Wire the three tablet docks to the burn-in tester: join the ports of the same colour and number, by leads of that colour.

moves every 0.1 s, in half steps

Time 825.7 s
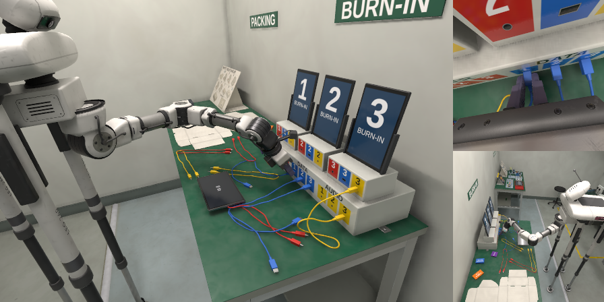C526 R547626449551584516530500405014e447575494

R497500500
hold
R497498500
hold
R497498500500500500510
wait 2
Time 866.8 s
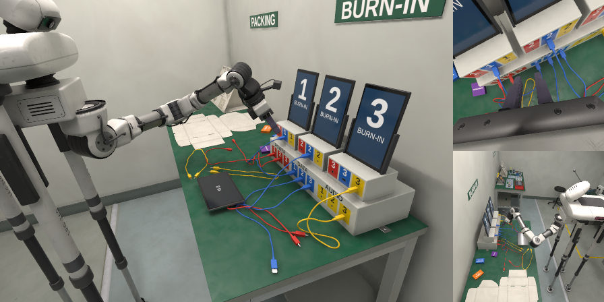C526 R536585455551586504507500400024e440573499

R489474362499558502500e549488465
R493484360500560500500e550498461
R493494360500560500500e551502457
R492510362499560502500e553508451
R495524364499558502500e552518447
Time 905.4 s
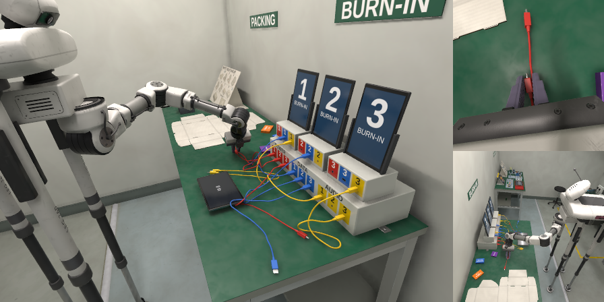C526 R497633518487586549597500525016e421555508

hold
hold
hold
hold
hold
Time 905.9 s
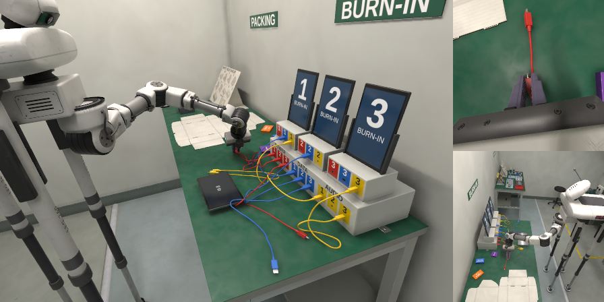C526 R497633518487586549597500525011e421555508

hold
hold
R499494502
R496490499
R485492496
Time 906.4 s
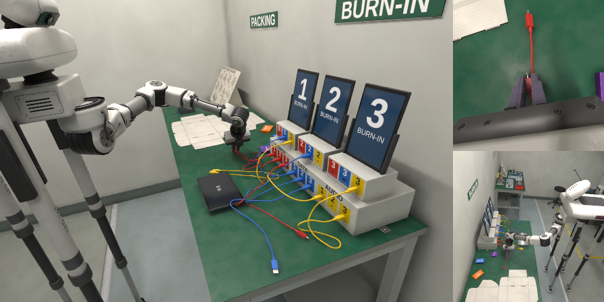C526 R497632518487586549597500525012e421554509

R478498492
R478504492
R484508494
R491508495
hold
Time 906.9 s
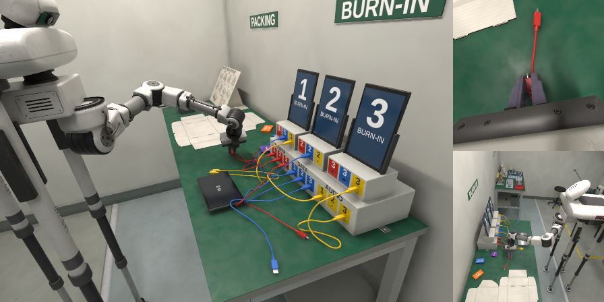C526 R492633517487586549597500525012e417554510

hold
hold
hold
hold
hold
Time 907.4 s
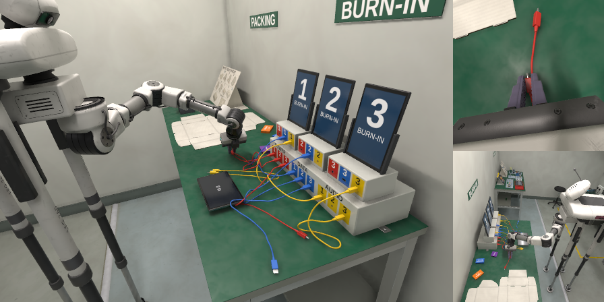C526 R492633517487586549597500525012e417554510

hold
hold
hold
hold
hold
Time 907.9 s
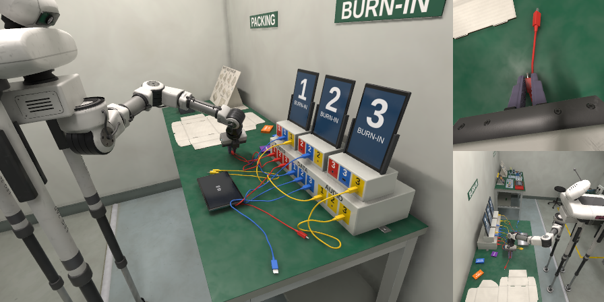C526 R492633517487586549597500525012e417554510

hold
hold
hold
hold
hold
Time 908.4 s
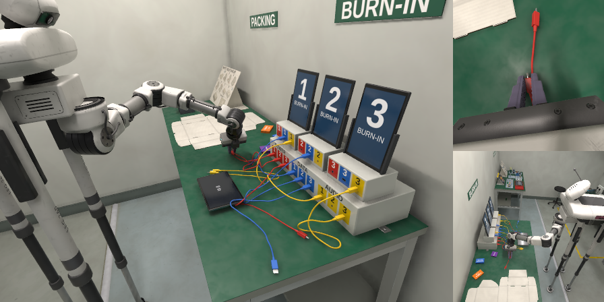C526 R493633517487586549597500525012e417554510

hold
hold
hold
hold
hold
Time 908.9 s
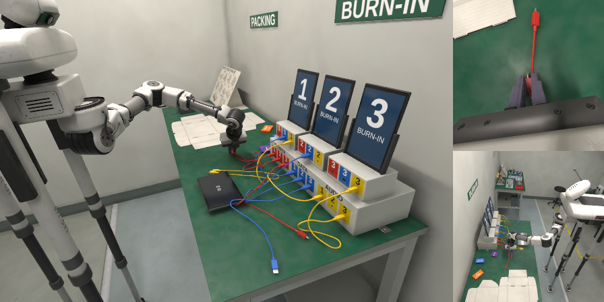C526 R493633517487586549597500525011e417554510

hold
R500506500
R497510500500500500515
R497510500
R500504500
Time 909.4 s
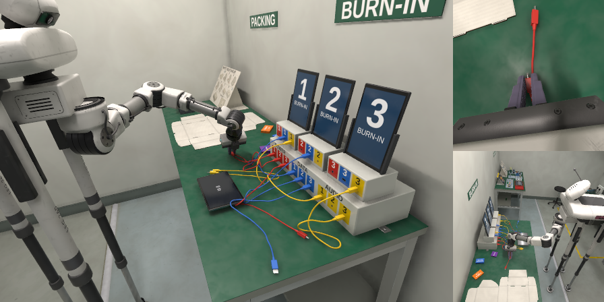C526 R492634517487586549597500525011e417555510

hold
hold
hold
hold
hold
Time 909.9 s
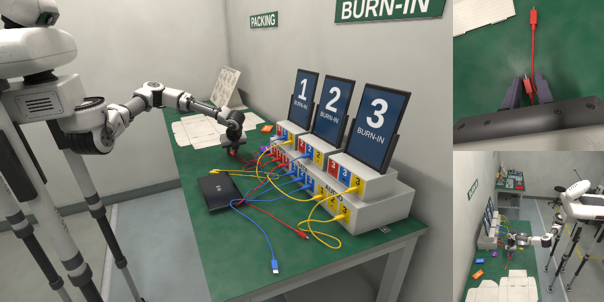C526 R492634517487586549597500525026e417555510

R500500500
R501490496
R503478490e503480497
R509470474
R512472463
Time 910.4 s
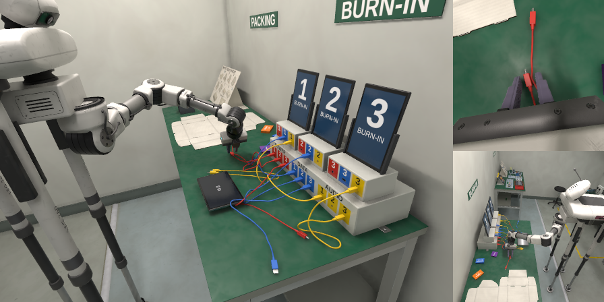C526 R494630513488587549597500525026e418552509

R510482472
hold
hold
hold
R521504499500488500500
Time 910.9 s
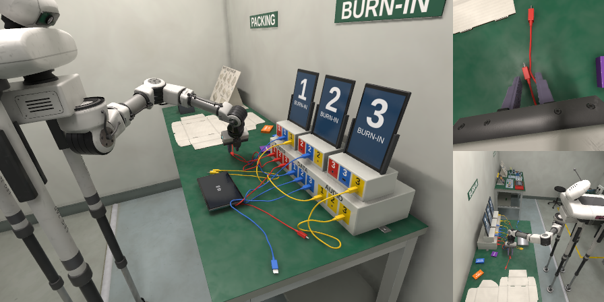C526 R495628511487586549597500526026e420552508

R540508499500480500500
R538516498500484500500
R521520499
R507522501
R503520503e507508498
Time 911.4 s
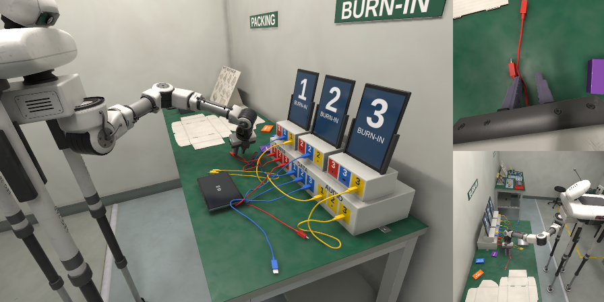C526 R501633510482587547594500535026e428557506

R502516501e504500498
R504508501
R516504506
R530504511
R538502513
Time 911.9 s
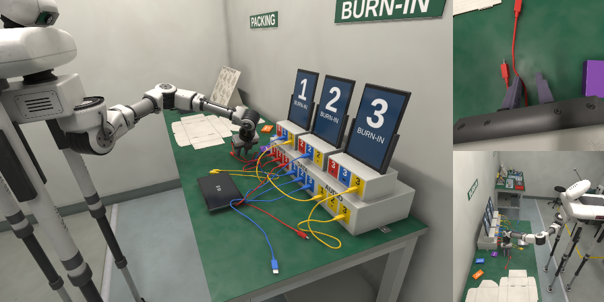C526 R505634512482586547594500535027e431557504

R537500512
R522490508
R502478504
R470470499e471474513
R445470494e452468520
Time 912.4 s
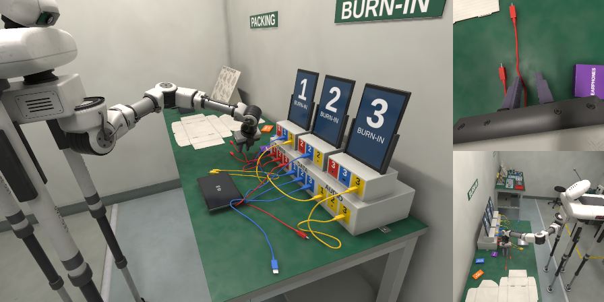C526 R505630513483586547594500535026e432556504

R431480490e441474524
R432490491e447484521
R455498494
hold
hold
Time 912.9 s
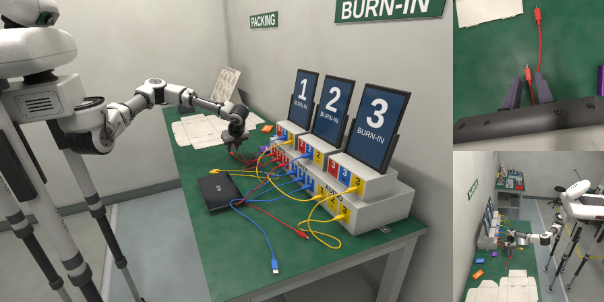C526 R494628511483586547594500535026e421552508

hold
R493508505
R488518511500502500500
R489526514
R494526511
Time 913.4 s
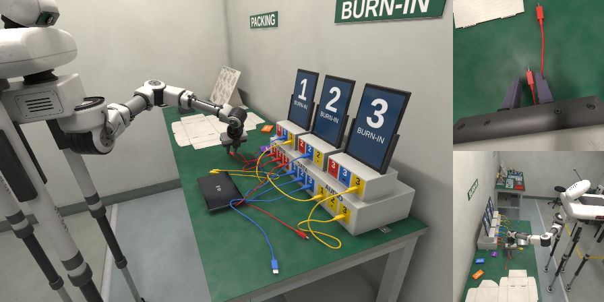C526 R492632513483587547594500534026e419554509

R496522507
R497518503
R499512502
R500508500
R502508501
hold
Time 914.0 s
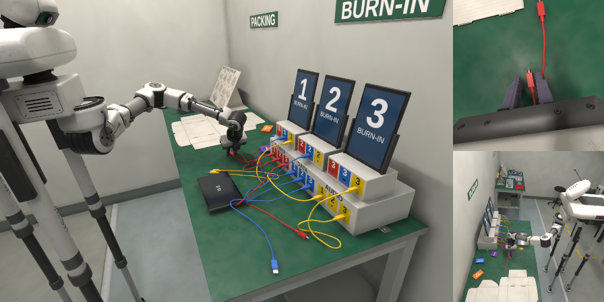C526 R491634514483586548594500534026e419556509

R500508500499500502474
hold
hold
hold
hold
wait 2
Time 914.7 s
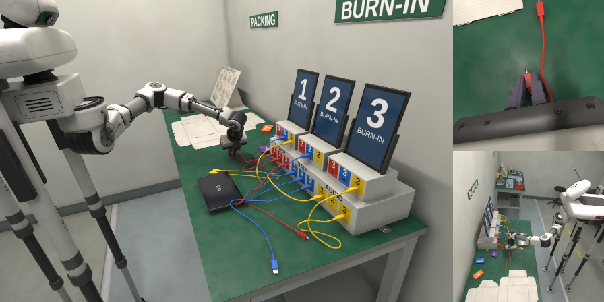C526 R492634514483586548594500534011e419556509

hold
R500486500e498484499
R501460498499506502500e493472499
R511426493500530500500e476450501
R521410484500556500500e463436501
R536412472498578499500e459438500
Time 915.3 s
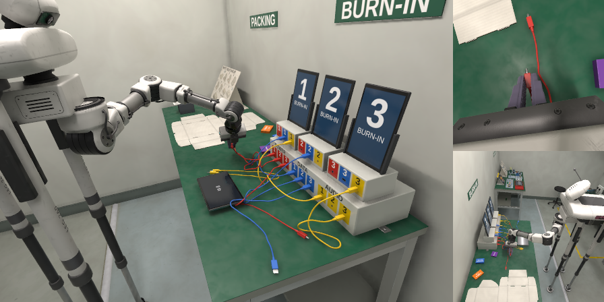C526 R493624513490586549598500520011e415547509

R549424460498592499500e456452500
R559438447500600500500e463468501
R566452438500602500500e473482501
R571464432498602499500e485500503
R577476428498600499500e496514505
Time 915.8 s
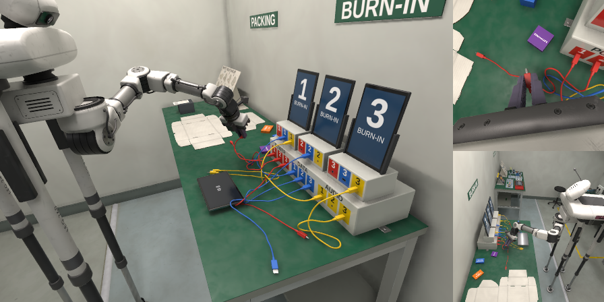C526 R507607500529587540580500440011e408539509

R583486434498590499500e516522503
R587492442501574498500e541528497
R576500464501546498500e550522492
R558504486500520500500
R533504498
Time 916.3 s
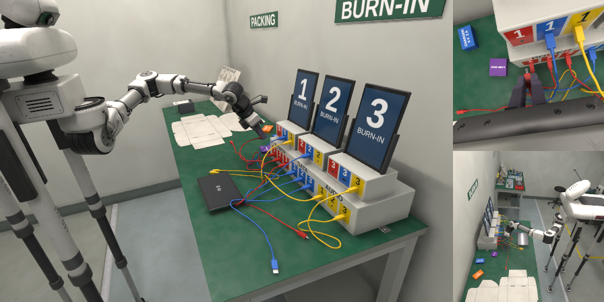C526 R529605487548587515530500404011e417545508

hold
hold
hold
hold
R512494505500500497500
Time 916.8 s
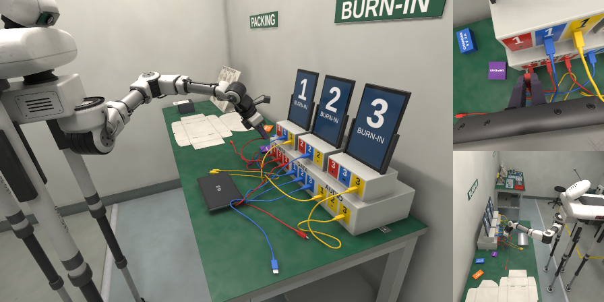C526 R530605487548587515530500404011e418545508

R524490509501500496500
R528492510
R526496509
R525498507
R521500507
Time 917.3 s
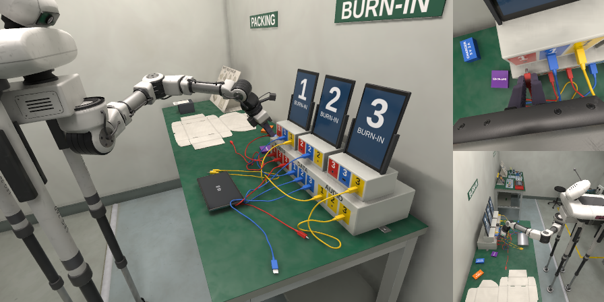C526 R537603489549586515529500404011e422547507

R516500506e512496495
R513500503
R512498502
R510500503
R512500505
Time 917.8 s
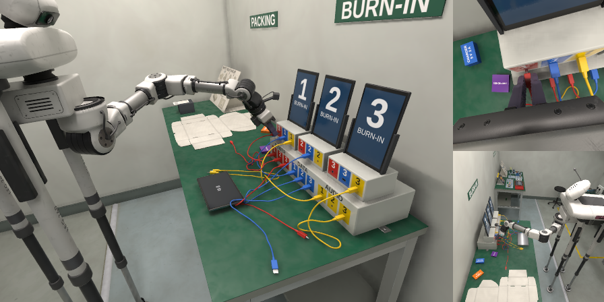C526 R540603490549586515529500404011e425546506

R513500503
R516500506
R519498505
R521498507
R524498509
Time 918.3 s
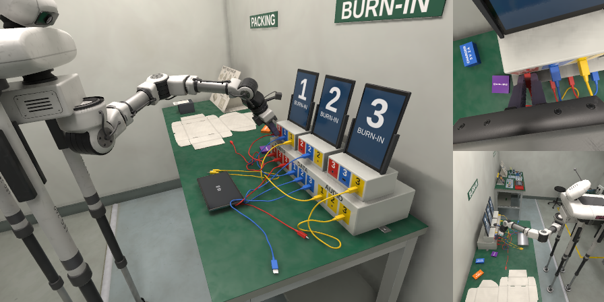C526 R541604491547587515530500404011e427547505

R521498507
hold
hold
R506498502
R498498499
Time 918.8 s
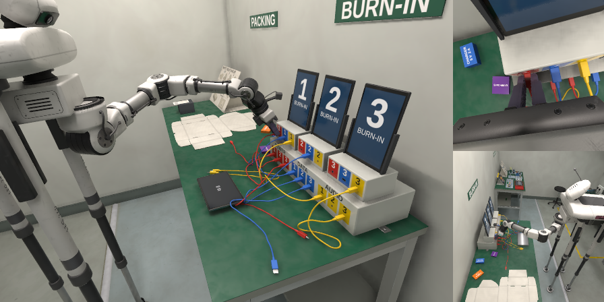C526 R542604491548586515529500404011e427547505

R496498499
hold
hold
R500498500
hold
hold
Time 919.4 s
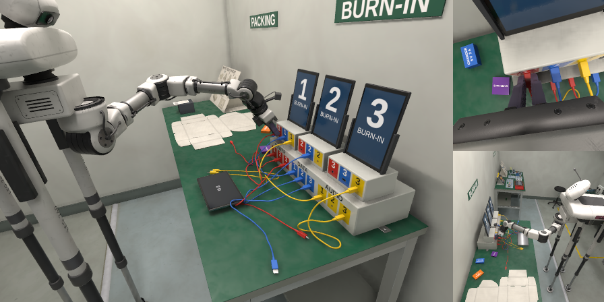C526 R542604491549586515530500404011e426548505

hold
R498498499500500500510
hold
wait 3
R499502502
hold
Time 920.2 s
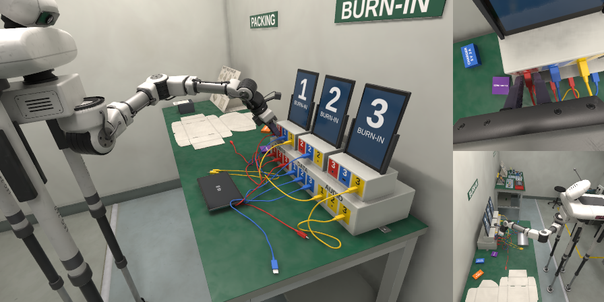C526 R542603491549586515530500404021e426548505

hold
hold
R485482496
R468466489500508500500
R447460480500534500500
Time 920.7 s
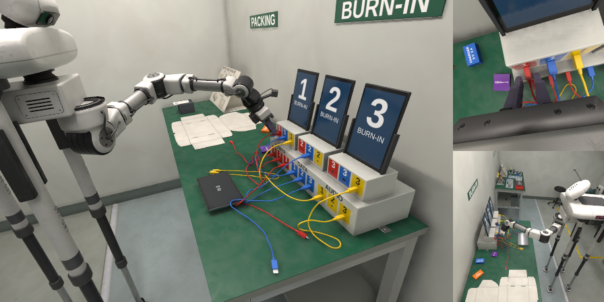C526 R537599489550586513525500403021e423546506

R433468471500564500500e423510527
R433480468499588502500e426532527
R439492468499602502500e445558522
R444504470498608499500e469572516
R443512471498610499500e491568508
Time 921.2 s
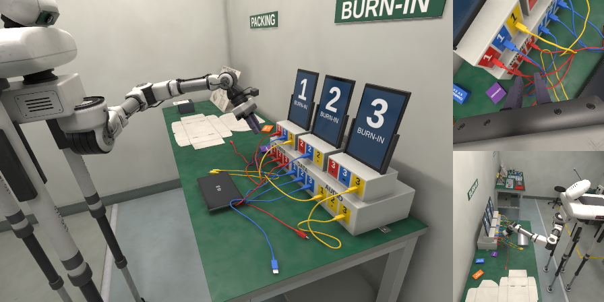C526 R522596482545586477455500411021e408556512

R442516473498610499500e514560501
R442518476500610500500e531546494
R442522479500610500500e542532490
R441522480500610500500e550522487
R440526485500608500500e554512485
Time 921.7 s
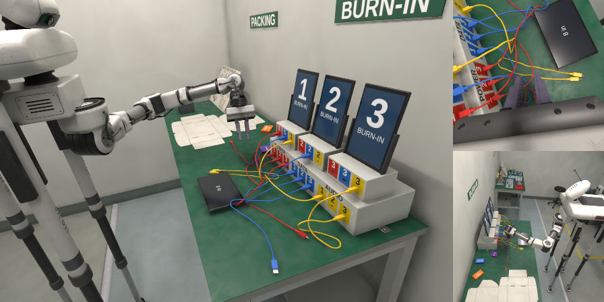C526 R507601476507586450401501488021e415567511

R442526489502608501500e550498484
R445530491502608501500
R448530494500608500500
R449532497500608500500
R449532499500608500500
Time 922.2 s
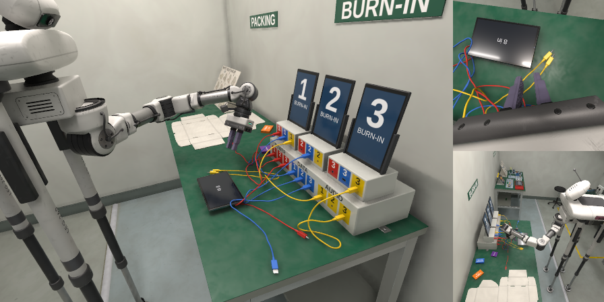C526 R492610474459586470441500581021e427569507

R452534502500608500500
R453536503501606498500
R449546502500598500500e503364490
R446554500498584499500e497352487
R451550503498552499500e489418494
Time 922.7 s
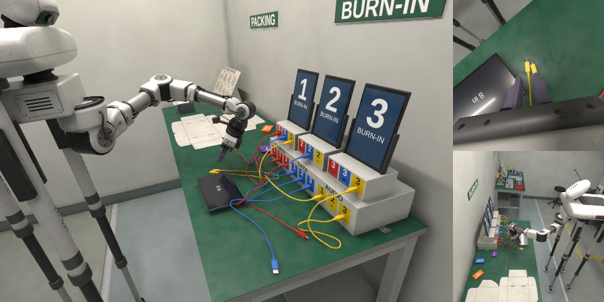C526 R480619474450586509516499599021e429548504

R466548498498522499500
R484528500500504500500
R494510498
hold
hold
hold
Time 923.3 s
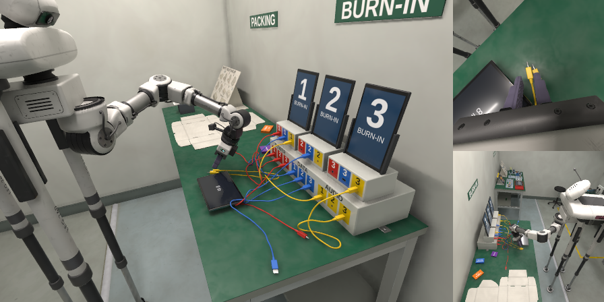C526 R475626473451586513526500597021e428549505

hold
R502500501
hold
R503500500
hold
hold
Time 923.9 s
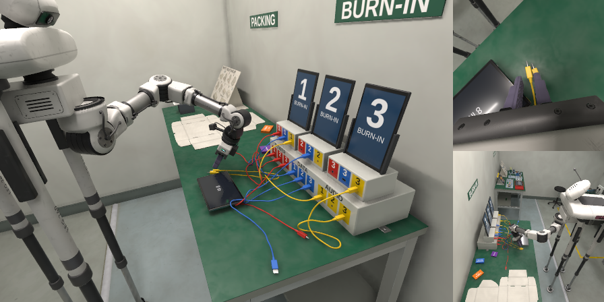C526 R476626473452586513526500597021e428549505

hold
R474504507500500500497
R447508514
R436516518e443498523
R440522516e449498518
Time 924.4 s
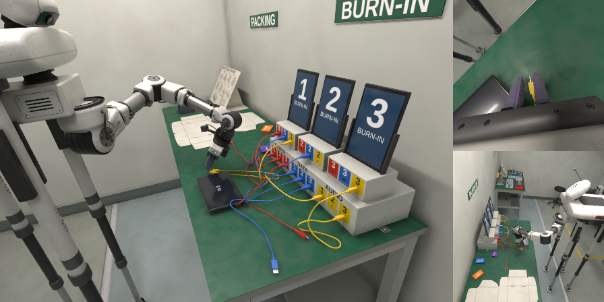C526 R466628476452587513526500597018e420549508

R460522511e467502512
R481518505e485504506
R494514501
R497514500
R497512500
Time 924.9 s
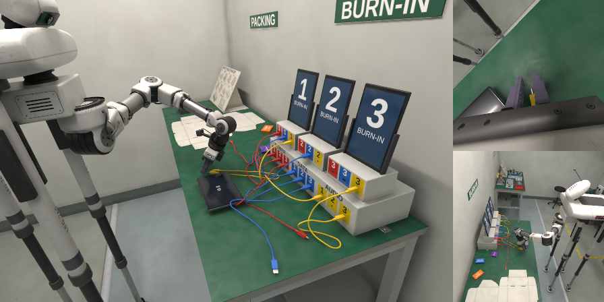C526 R462633477452586513526500597018e416550509

R500510500
R513506497
R528502492
R534500489
R536500491
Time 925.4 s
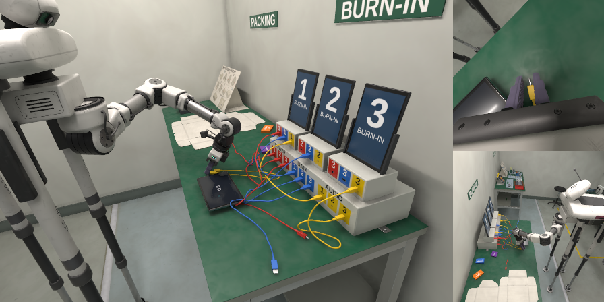C526 R467634476451586513526500597018e420552508

R535502492
R530506491
R518508494e519502492
R507508498
hold
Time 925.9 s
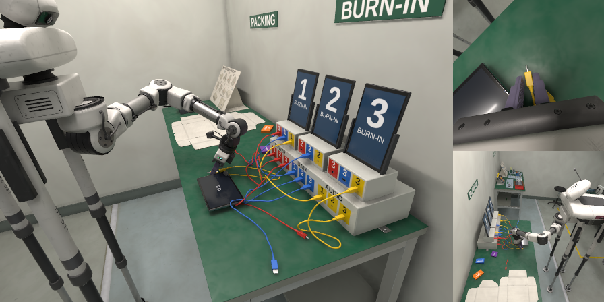C526 R472635474451586513526500597018e426553506

R502506501498500499500
R502506501498500499482
hold
hold
hold
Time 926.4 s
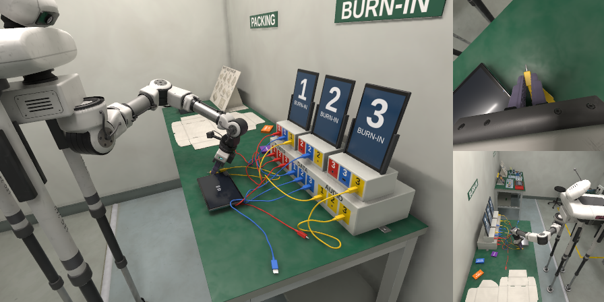C526 R472635474452587513526500597011e426553506

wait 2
R498484493
R497462485
R492432465500494500500e495462496
R490416443500486500500e503454490
R489408421500476500500e510452485
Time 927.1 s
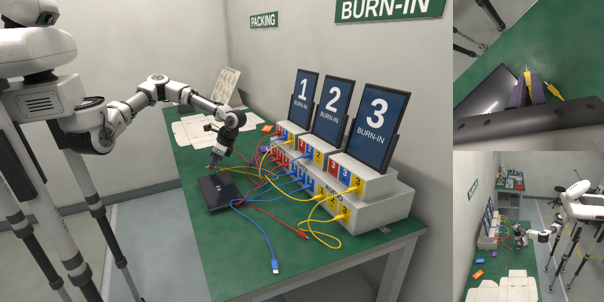C526 R471625469452587511523500597011e425547506

R488410407499466502500e510456485
R489414400499452502500e507458485
R491418394500440503500e504458485
R492424393500430503500e497460487
R496428391500424500500e491484498
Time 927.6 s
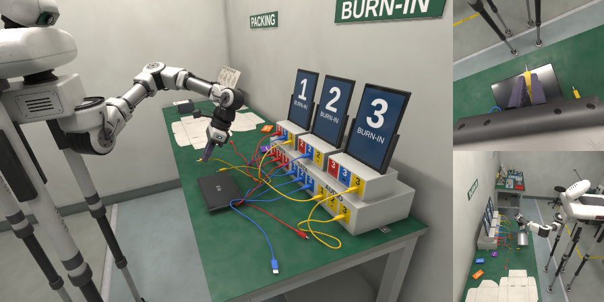C526 R469603445451587492484500599011e427535502

R501432392500420500500e492516509
R504434392499418502500e495528512
R509436391499418502500e502522507
R512438391500420500500e506504499
R518442390498420499500e514496493
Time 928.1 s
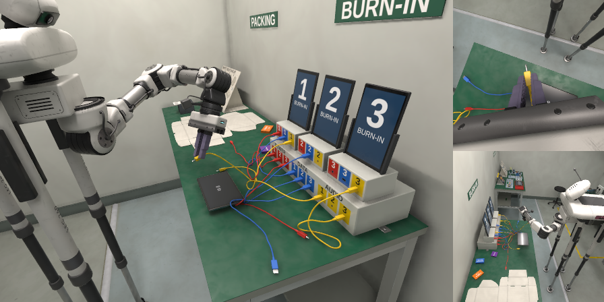C526 R470584414470587461419499559011e427538503

R523446390498420499500e523488485
R533450390497418500500e534480474
R542456392500418500500e550478464
R554464397500420500500e568484452
R567476402498420499500e581490439
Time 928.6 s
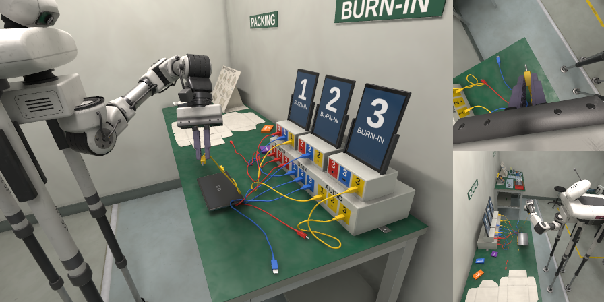C526 R479572386503587451400499492011e438533495

R588496417498420499500e585502435
R603516437500418497500e580506431
R612538465501418498500e569514438
R615550489500418497500e553506445
R612562512500420497500e547518453
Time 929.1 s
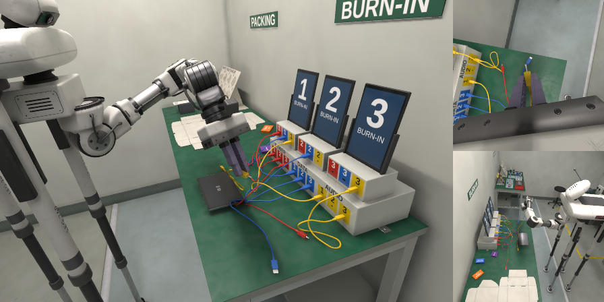C526 R505577373535587465430499429011e456534478

R606570525501420498500e541518456
R599578534501420498500e537510452
R594580541501420498500
R588584547501424498500
R587588551503432500500
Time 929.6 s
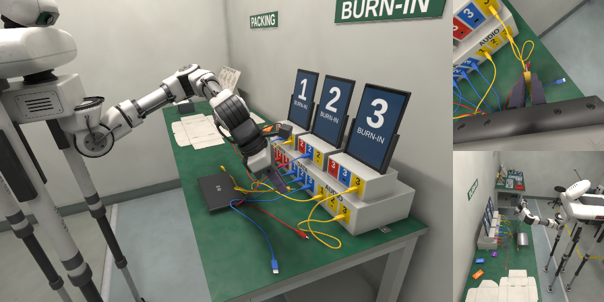C526 R529596381549587495492499400011e466538467

R585594551503444500500e533542460
R580598550501454498500e529546464
R571598546501468498500e524554473
R561594539501480498500e519554480
R544580528
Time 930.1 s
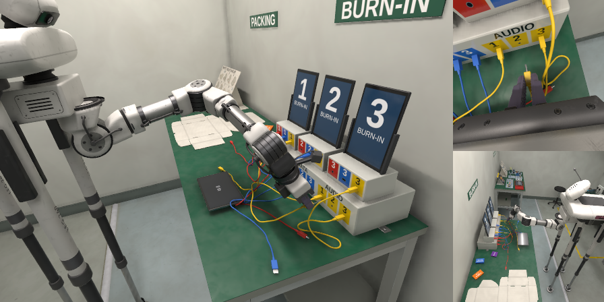C526 R548619392547587513528499404011e473551459

R529560518
R515534510
hold
hold
hold
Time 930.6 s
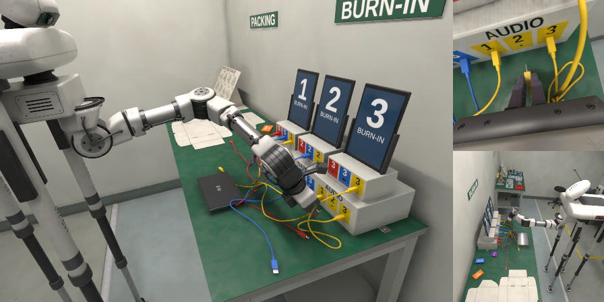C526 R552628395548587514529500404011e474556458

R512494505499498504500
R523488506499498507500
R529490508499500507500
R528498507
R523500506
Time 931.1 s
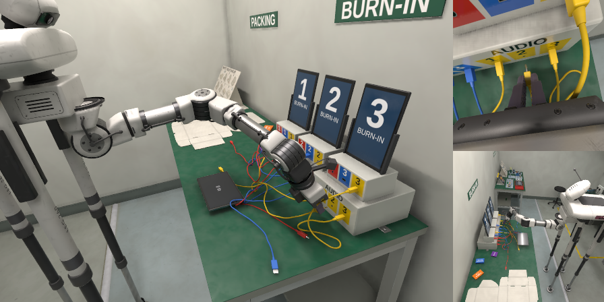C526 R557626396544589514529501404011e475557456

R517500504
R515500504e502498494
R512500505e502496494
R512500505
R512500505
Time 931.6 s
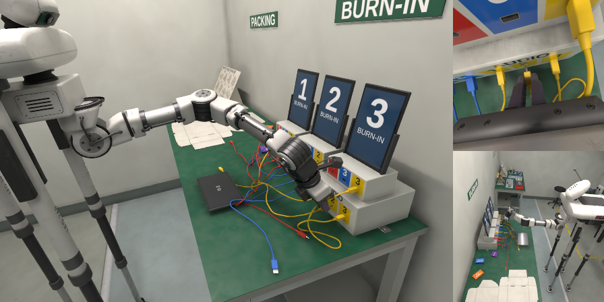C526 R561626397544589514529500404011e475557455

R515500504
R517500504
R517500504
R521500507500500497500
R521500507
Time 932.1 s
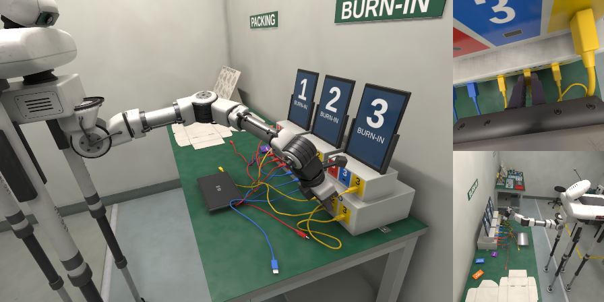C526 R563626398543589514530501404011e476558453

R523500506
hold
hold
R510500503
R500500500
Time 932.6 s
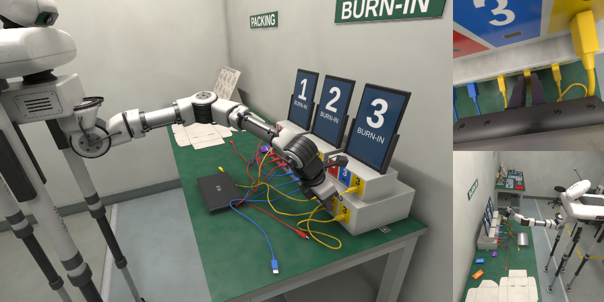C526 R563626398542590514530501404011e476558453

R496500499
hold
hold
R497500500500500500510
hold
hold
